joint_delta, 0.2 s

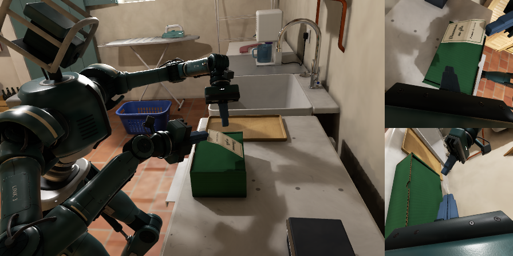R joints 63 57 -63 129 -137 30 -39, 478 -60 172, 63 74 -22, 31 1 95, 0. L joints 87 39 -73 89 -74 72 -28, 531 76 148, 12 -60 -79, -98 -21 1, 0. Torso joints 313. Base. Camera 599 -767 554, -19 88 -44, 98 16 -9

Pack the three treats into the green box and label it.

R438435517530348550561501 L500500500501500500500501 B500500500
